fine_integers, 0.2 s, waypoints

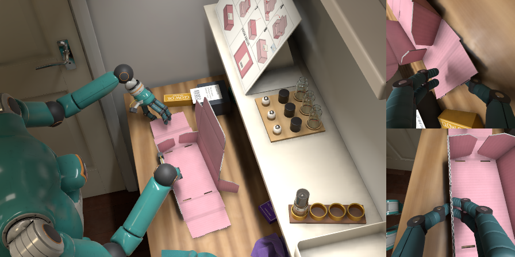R 446 39 45, 15 49 -86, 99 -9 12, 0, tips 0 -6 143, 12 8 146, -12 7 145. L 523 296 45, 35 -49 -80, -45 66 -60, 45, tips 0 32 145, 12 -30 146, -12 -30 147. Base. Camera 208 -948 1595, 21 58 -79, 91 -40 -6
44606,3940,4518,-20390,-19173,-6630,0,0,-606,14332,1152,760,14556,-1151,716,14521,52301,29630,4455,-8365,26749,-8941,4479,0,3184,14548,1151,-3012,14646,-1152,-2999,14683,0,0,0

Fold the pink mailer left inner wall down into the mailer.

44482,4071,3113,-20430,-19187,-6369,0,0,1586,13073,1152,-1202,13630,-1152,-1059,13709,52340,28923,5455,-8374,26766,-8956,4474,0,3101,14550,1151,-3035,14646,-1151,-2949,14682,0,-6,-1
